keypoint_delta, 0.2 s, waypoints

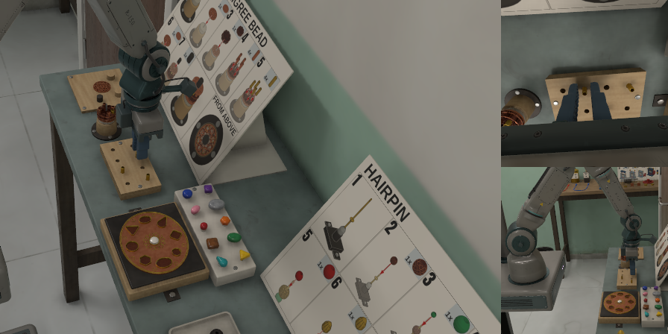R -80 944 974, 0 100 0, 42 0 -91, 16. Base. Camera 984, 10 70 71, 99 -15 0

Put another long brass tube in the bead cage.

R500500500503500492496500508 B500500500
